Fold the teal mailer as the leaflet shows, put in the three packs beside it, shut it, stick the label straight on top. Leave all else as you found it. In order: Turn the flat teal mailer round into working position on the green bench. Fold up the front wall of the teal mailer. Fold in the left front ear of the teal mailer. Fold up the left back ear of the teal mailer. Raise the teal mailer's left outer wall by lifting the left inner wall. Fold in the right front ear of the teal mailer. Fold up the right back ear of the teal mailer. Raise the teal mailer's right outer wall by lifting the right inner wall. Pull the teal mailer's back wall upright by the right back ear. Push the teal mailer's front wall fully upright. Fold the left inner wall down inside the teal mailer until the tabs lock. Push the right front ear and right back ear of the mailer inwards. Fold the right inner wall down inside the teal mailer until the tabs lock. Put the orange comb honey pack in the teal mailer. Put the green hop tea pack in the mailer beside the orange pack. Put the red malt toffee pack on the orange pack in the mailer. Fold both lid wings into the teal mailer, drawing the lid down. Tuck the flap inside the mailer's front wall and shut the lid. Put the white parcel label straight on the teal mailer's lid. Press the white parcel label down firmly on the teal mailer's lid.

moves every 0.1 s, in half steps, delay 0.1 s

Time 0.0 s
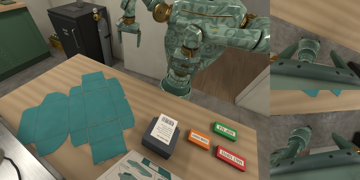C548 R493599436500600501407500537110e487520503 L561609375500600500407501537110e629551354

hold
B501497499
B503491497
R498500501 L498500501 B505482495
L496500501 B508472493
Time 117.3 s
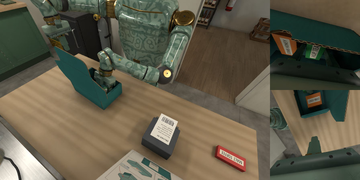C548 R411592405512599492441500419000e387556478 L458637363480594472581500442066e538604370

L507426502500494500500
L513412506500486500500
L525412504500478500500
L537422498501474497500
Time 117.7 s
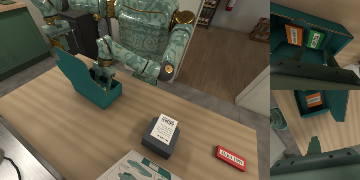C548 R411592405512599492442500419000e387556478 L460621364481594471585500447066e536595365

L556444485501472497500
L576470469500470500500e557458468
L592488460500470500500e575476472
L596496454501470497500e585480477
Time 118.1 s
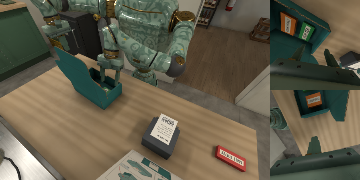C548 R411592405512599492442500419000e387556478 L473611359488594467594501467066e543582358

L598500453501470497500e587482483
L598500453500470500500e591486488
L598500453500470500500e588488493
L596500454501470497500e582488499
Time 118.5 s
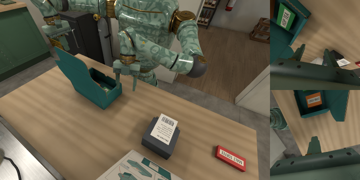C548 R411592405512599492441500419000e387556478 L495611349495594466599501488066e562578354

L599502455501470497500
L599500455500470500500
L599500455500470500500
L597502456499470498500
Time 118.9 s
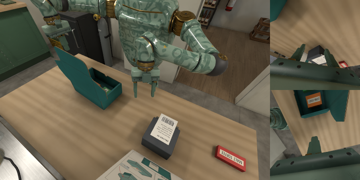C548 R411592405512599492442500419000e387556478 L516611339503594466599501511066e582576355

L597502456499470498500
L597500456500470500500
L597500456502472499500
L597500456500472500500
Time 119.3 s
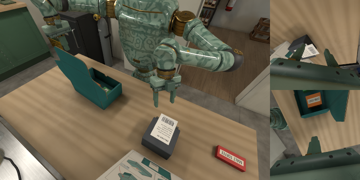C548 R411592405512599492442500419000e387556478 L537611329511594468594501533066e598574360

L594504455500470500500
L591506450499470498500
L586510443499470498500
L583514440500472500500
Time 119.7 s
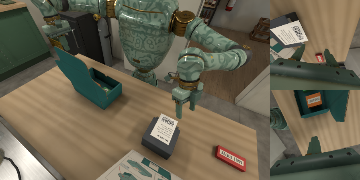C548 R411592405512599492442500419000e387556478 L558612318518594471584500554066e610573366

L582516436500472500500
L578516433499472498500
L578518431497470499500
L576520431498470501500
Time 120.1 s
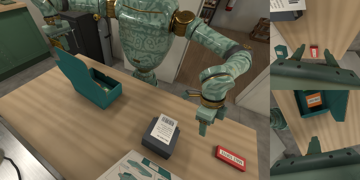C548 R411592405511599492442500419000e387556478 L576616303524594477571499571066e612573368

L576520431498472501500
L578518431499472498500
L554512449499480498500
L522504478497492499500
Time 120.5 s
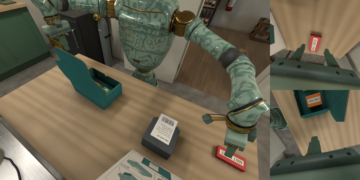C548 R411592405511599492441500419000e387556478 L593620289528594483554499584066e606575364

L503500497
hold
hold
hold
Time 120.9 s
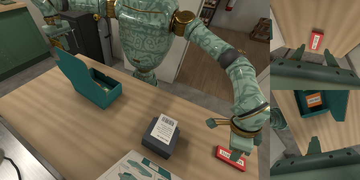C548 R411592405511599492442500419000e387556478 L594621287529594482552500585066e605576363

L508528499500500500506
L516556499
L520562495
L517554494
